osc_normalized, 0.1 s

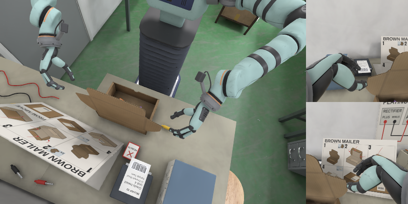R 657 -191 1074, 19 68 -71, 96 -27 0, 30, tips 13 18 105, 18 61 105, 4 60 105. L 651 189 1074, 20 -68 -70, -96 -29 0, 30, tips 13 -18 105, 18 -60 105, 3 -61 106. Base. Camera 832 139 1552, -43 -7 -90, -36 93 10

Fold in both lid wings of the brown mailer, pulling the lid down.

[0.013, 0.062, -0.044, 0.000, 0.000, 0.000, 0.50, 0.000, 0.000, 0.000, 0.000, 0.000, 0.000, 0.000, 0.000, 0.000, 0.021, -0.059, -0.045, 0.000, 0.000, 0.000, 0.54, 0.000, 0.000, 0.000, 0.000, 0.000, 0.000, 0.000, 0.000, 0.000, 0.000, 0.000, 0.000]
